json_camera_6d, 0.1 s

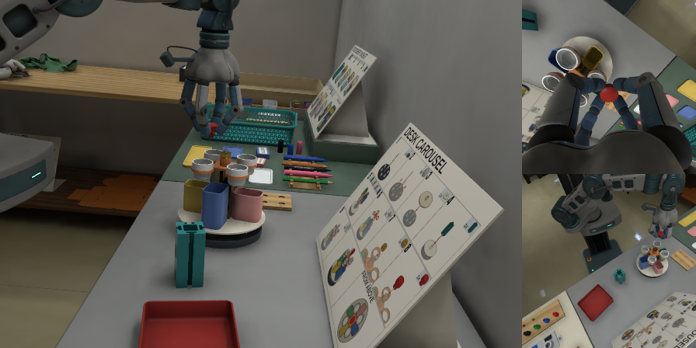R -106 -101 1068, -8 94 33, 29 -29 91, 25, tips 0 -22 157, 23 0 157, 0 23 158, -22 0 157. Camera 470, 8 -94 -33
{"arm": {"position": [-0.106, -0.101, 1.068], "rotation": [-0.953, -0.169, 0.252, 0.293, -0.289, 0.911], "gripper": 0.025, "thumb": [0.000, -0.022, 0.157], "index": [0.023, 0.000, 0.157], "middle": [0.000, 0.023, 0.158], "ring": [-0.022, 0.000, 0.157]}}

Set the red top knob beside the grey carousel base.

{"arm": {"position": [-0.118, -0.103, 1.090], "rotation": [-0.717, -0.291, 0.633, 0.691, -0.184, 0.699], "gripper": 0.011, "thumb": [0.000, -0.007, 0.150], "index": [0.001, 0.000, 0.145], "middle": [-0.001, -0.002, 0.144], "ring": [0.001, 0.000, 0.145]}}
